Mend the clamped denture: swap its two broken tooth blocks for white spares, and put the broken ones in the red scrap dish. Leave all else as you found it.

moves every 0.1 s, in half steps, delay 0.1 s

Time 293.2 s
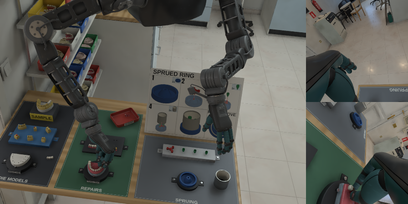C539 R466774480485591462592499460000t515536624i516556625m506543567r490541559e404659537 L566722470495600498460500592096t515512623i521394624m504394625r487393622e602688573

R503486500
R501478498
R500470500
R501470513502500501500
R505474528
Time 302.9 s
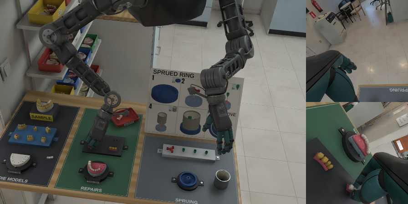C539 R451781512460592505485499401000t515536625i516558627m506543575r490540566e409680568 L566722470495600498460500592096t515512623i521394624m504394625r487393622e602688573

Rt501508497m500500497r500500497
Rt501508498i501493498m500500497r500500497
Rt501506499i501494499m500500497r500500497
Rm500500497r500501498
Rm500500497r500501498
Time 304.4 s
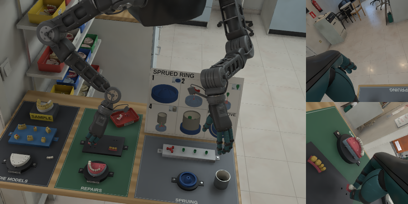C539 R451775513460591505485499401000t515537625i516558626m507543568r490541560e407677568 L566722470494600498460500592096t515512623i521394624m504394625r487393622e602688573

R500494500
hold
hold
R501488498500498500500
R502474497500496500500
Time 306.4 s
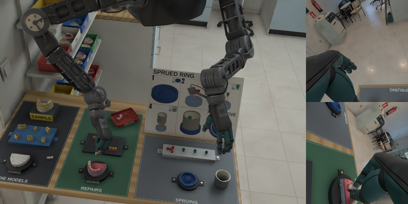C539 R462766490474591468569495428000t515537625i516558626m507543568r490541560e401654542 L566722470495600498460500592096t515512623i521394624m504394625r487393622e602688573

R514500466498460499500
R515500469498464499500
R511502474500468497500
R508506481500476497500
R503512490498486499500
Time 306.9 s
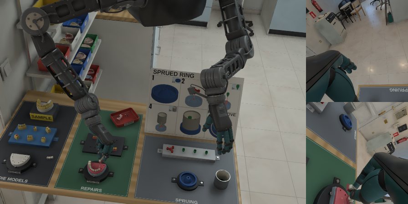C539 R465766482487591461589493454000t515537625i516558626m507543568r490541560e402652538 L566721470495600498460500592096t515512623i521394624m504394625r487393622e602688573

R501520496
R500526500
R500522500
R500514500
R501506498
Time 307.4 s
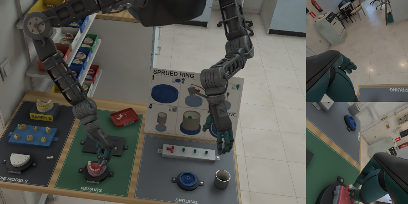C539 R466771481488591460590493458000t515537625i516558626m507543568r490541560e402659543 L566722470495600498460500592096t515512623i521394624m504394625r487393622e602688573

hold
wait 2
R498502499
R497502498501500498500
R498502496
R497502498
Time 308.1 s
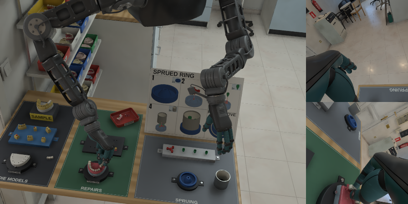C539 R466772481489591460590492458000t515537625i516558626m507543568r490541560e402660544 L566722470495600498460500592096t515512623i521394624m504394625r487393622e602688573

R500504497
R500504500
R500506500
R500506500
R500506500
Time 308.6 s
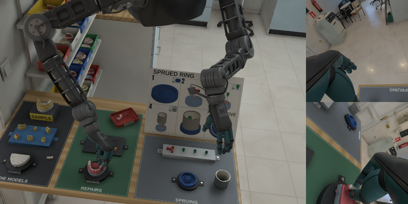C539 R465773481489591460590492458000t515537625i516558626m507543568r490541560e402661545 L566722470495600498460500592096t515512623i521394624m504394625r487393622e602688573

R500506500
R500508500
R500506500
hold
R499504502
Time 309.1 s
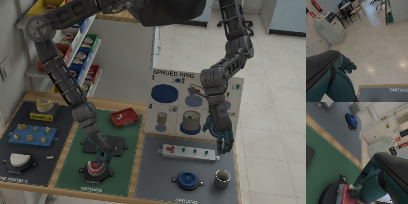C539 R465774480489591460590492457000t515538625i516558626m507543568r490541560e403663546 L566722470495600498460500592096t515512623i521394624m504394625r487393622e602688573

hold
hold
Rt501503499i500497499
Rt501500500i500499500
Rt500498500i500502500
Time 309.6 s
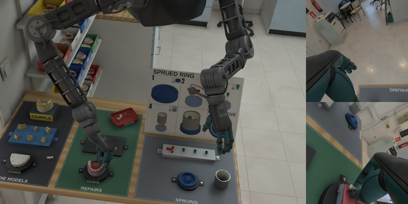C539 R465774481489591460590492457000t514538625i516558626m507543568r490541560e403663546 L566722470495600498460500592096t515512623i521394624m504394625r487393622e602688573

Rt500495500i500504499
Rt500488500i499509499m500500502r500500501
Rt501480500i499514499r500499503
Rt502478500i500509500m500499503r500499504
Rt502479500i500503500m500500502r500499504
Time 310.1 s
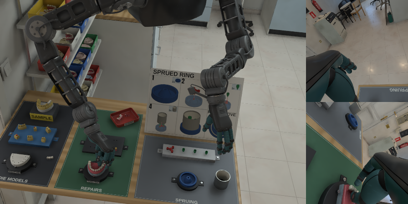C539 R466774480489591460590492458008t514533623i515568626m507543570r490541562e403663546 L566721470495600498460500592096t515512623i521394624m504394625r487393622e602689573

Rt503484500m500500503
Rt503489501m500501503
Rt504494502r500500501
Rt504497502
R497500500t504499502
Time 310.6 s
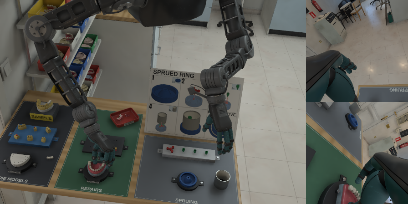C539 R466774480489591460590492458028t513515623i515572626m507544574r490540566e403663545 L566721470495600498460500592096t515512623i521394624m504394625r487393622e602688573

R497492500t504500501
R500476500t503503501e494470484
R502456501500500500500t500506500e493446468
R504446508t498506500e494434464
R509450521t498505499e498432462
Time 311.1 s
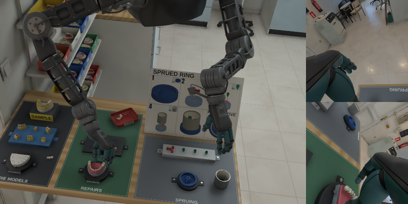C539 R465769481489591460590492458025t518517625i515572626m507544574r490540566e402657542 L566722470495600498460500592096t515512623i521394624m504394625r487393622e602688573

R515458530e497446476
R517466532e482490539
R515474530e473528589
R513476529t499500500e476540606
R516474526e486536596
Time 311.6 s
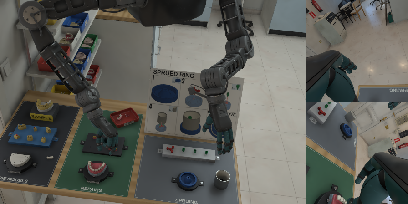C539 R468759488488591461590493457020t516522624i515572626m507544574r490540566e399649545 L566722470494600498460500592096t515512623i521394624m504394625r487393622e602688573

R513474526498498499500e494534591
R514474532e500536600
R517470534498500499500e508540609
R520466537e517540610
R517470534e519532594
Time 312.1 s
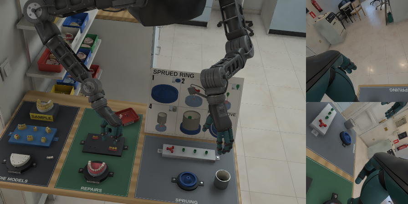C539 R471753494489591460590493458021t515522624i515572626m507544574r490540566e398658571 L566721470494600498460500592096t515512623i521394624m504394625r487393622e602688573

R512478528e519522570
R507488515e511512543
R504494505
hold
hold
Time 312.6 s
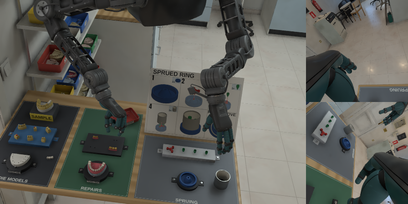C539 R475747501489591460590493458021t515522624i515572626m507544574r490540566e402664586 L566721470495600498460500592096t515512623i521394624m504394625r487393622e602688573

hold
hold
hold
hold
hold
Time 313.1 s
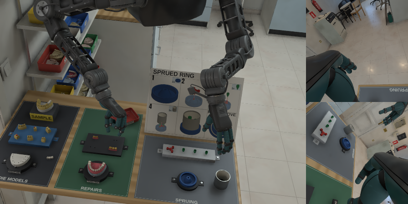C539 R475747501489591460590493458021t515522624i515572626m507544574r490540566e402664586 L566722470495600498460500592096t515512623i521394624m504394625r487393622e602688573

hold
hold
